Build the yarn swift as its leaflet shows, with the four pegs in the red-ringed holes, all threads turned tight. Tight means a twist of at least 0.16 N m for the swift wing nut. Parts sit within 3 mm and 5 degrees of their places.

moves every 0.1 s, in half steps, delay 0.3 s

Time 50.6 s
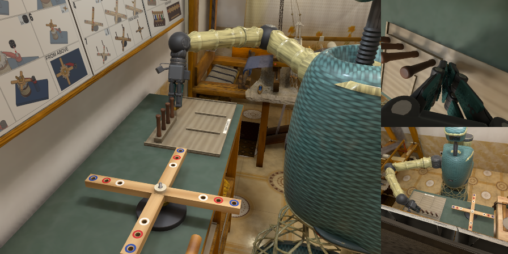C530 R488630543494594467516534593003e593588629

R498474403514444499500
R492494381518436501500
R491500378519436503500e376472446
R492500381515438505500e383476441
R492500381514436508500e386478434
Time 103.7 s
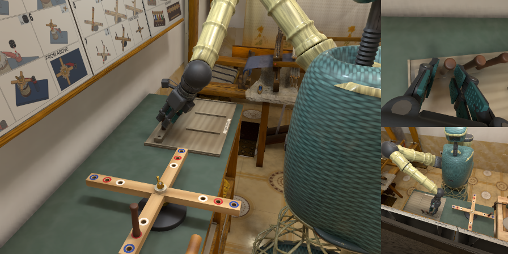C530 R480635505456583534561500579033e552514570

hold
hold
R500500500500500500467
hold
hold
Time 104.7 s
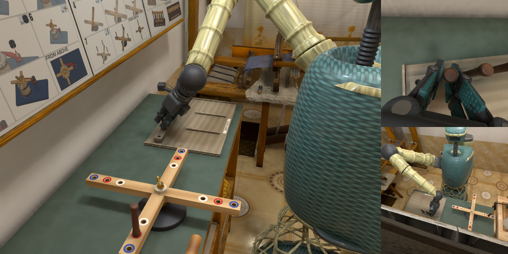C530 R478637507456583534561500580014e551515571

R495424487500494500500
R486430458500482500500
R476446425500468500500
R465470401500458500500
R461490391500454500500e458512473
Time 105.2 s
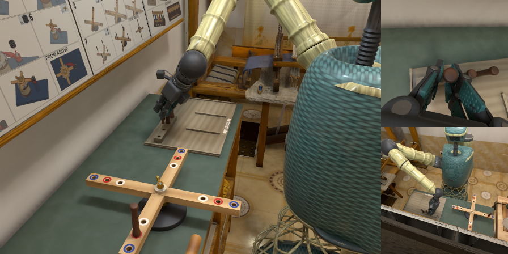C530 R478624505455583533559500581014e559510571

R460500387500450502500
R460504387498450502500
R462502387498450500500
R462502387498450500500
R463502389498450500500
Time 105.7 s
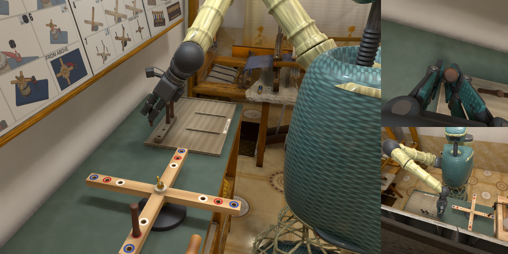C530 R468617477446583513521499598014e549510561

R462502387498448502500
R463502391498452502500
R467502398498456500500
R475502421498464500500
R484500448498474502500
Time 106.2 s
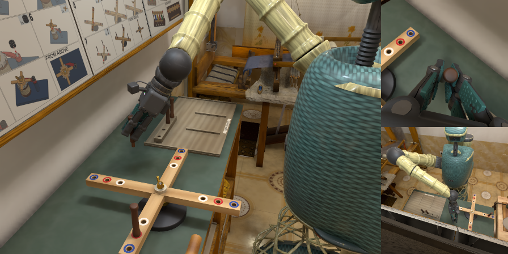C530 R459617449446583489479499598014e538516553

R493502475
R496500491498496500500
hold
hold
hold
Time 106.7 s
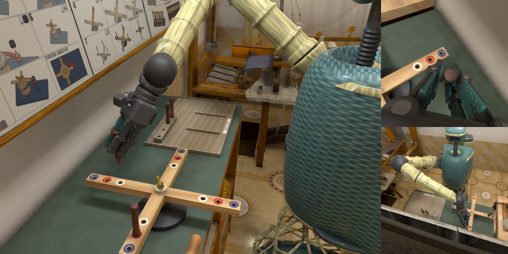C530 R454617431450583475453499588014e529523547

hold
R491500473
R480500449
R474504436
R477506441
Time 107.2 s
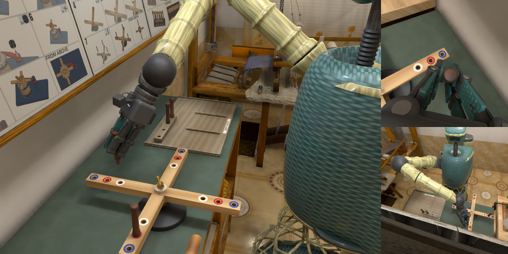C530 R453617428451583473453500588014e527523546

R487510466
R496514489
R500516500
R500518500
R500524500
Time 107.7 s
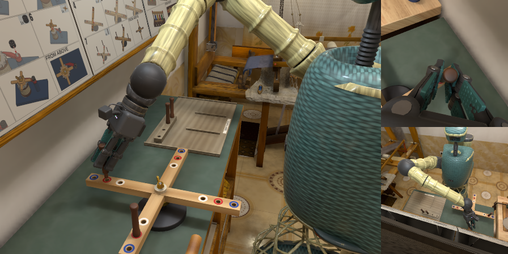C530 R449619417451583474453500588014e522525535

R500526500
R500518500
R498512500
hold
hold
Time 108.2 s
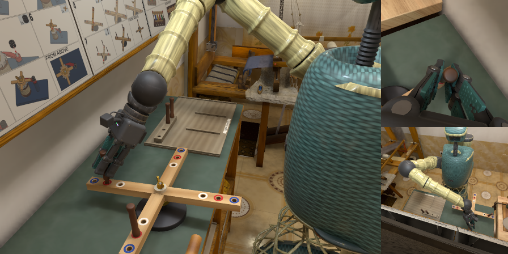C530 R449625417451583474453500588014e520527534

hold
hold
R500500500500500502528
hold
R500500500500500500500
hold
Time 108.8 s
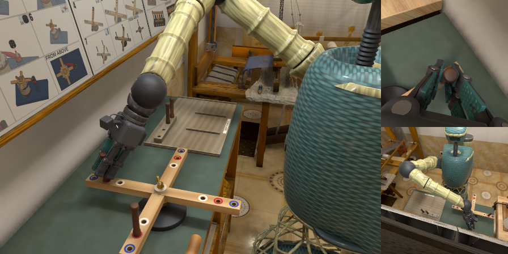C530 R449625417450583474453500588015e520527534

hold
hold
R509490504
R525472512
R543452520
R554442528500502500500
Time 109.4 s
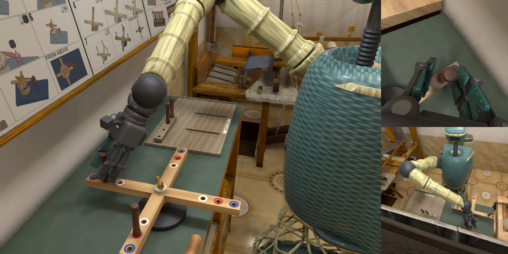C530 R449625417450583474453500588042e520527534

R556450548500510500500
R553472575500522498500
R549494597500534498500
R545506610502542498500
R544512614502544498500
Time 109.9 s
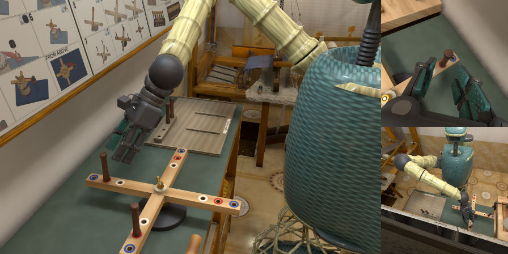C530 R461613426449582476457500590042e533516545

R542514614501546496500
R542514614501546496500
R544514614502546498500
R544512616502546498500
R544512614502546498500
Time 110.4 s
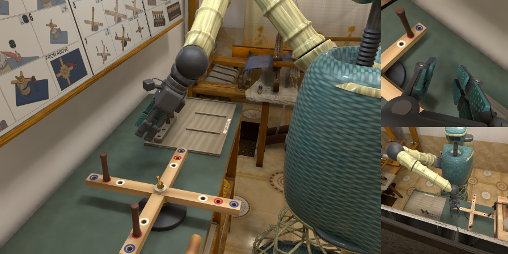C530 R473615457445583497495500600042e548509557

R544514616502546498500e547496544
R544514614502546498500
R540518613500546498500
R537524609500542498500
R525530591502534498500
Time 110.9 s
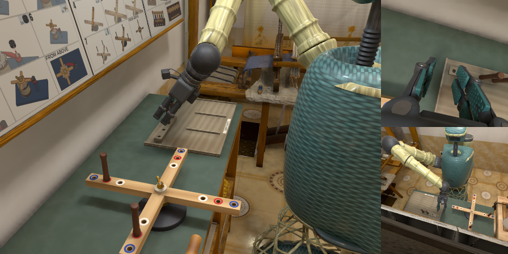C530 R484618488449584519536500593042e563507570

R510538565502524498500
R498534535502512498500
hold
R501504504
hold
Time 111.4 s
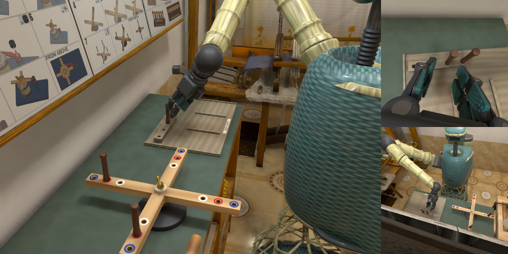C530 R491626511457585532562501579042e567510578

hold
R487512509500500500490
R477526519
R470536524
R470536524502502500500
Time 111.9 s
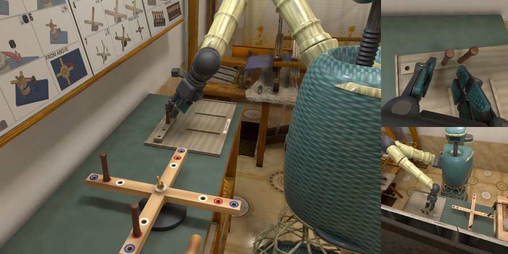C530 R490627512458585533562500578042e566511578

R473530519
R480522514
R490512510
hold
hold
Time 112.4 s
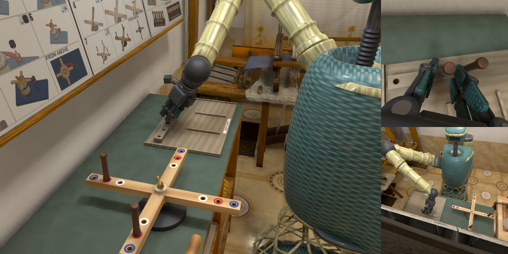C530 R482636518459584534563499578032e560516580

hold
hold
R500500500500500500468
hold
hold
